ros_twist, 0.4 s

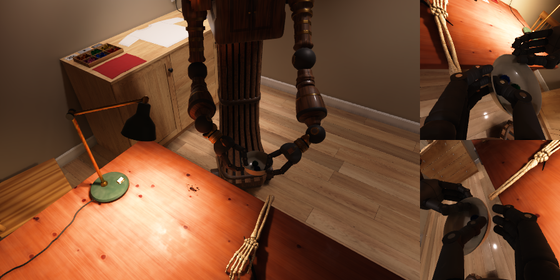R 629 -131 105, 59 58 -55, 49 -81 -33, 10, tips 0 -15 143, 23 13 146, 0 12 146, -23 13 146. L 654 -26 86, 23 -83 -50, -82 -44 36, 0, tips 0 8 144, 23 -4 145, 0 -7 146, -23 -3 145. Camera 1413 -305 955, -75 5 -66, 12 99 -6

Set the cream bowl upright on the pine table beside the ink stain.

right_twist: {linear: {x: 0.006, y: 0.010, z: -0.023}, angular: {x: 0.00, y: 0.00, z: 0.00}}
right_gripper: {position: 0.015}
right_thumb: {thumb_x: 0.000, thumb_y: -0.010, thumb_z: 0.005}
right_index: {index_x: 0.000, index_y: 0.008, index_z: 0.002}
right_middle: {middle_x: 0.000, middle_y: 0.007, middle_z: 0.002}
right_ring: {ring_x: 0.000, ring_y: 0.007, ring_z: 0.002}
left_twist: {linear: {x: 0.001, y: 0.002, z: 0.000}, angular: {x: 0.00, y: 0.00, z: 0.00}}
left_gripper: {position: 0.000}
left_thumb: {thumb_x: 0.000, thumb_y: 0.000, thumb_z: 0.000}
left_index: {index_x: 0.000, index_y: 0.000, index_z: 0.000}
left_middle: {middle_x: 0.000, middle_y: 0.000, middle_z: 0.000}
left_ring: {ring_x: 0.000, ring_y: 0.000, ring_z: 0.000}
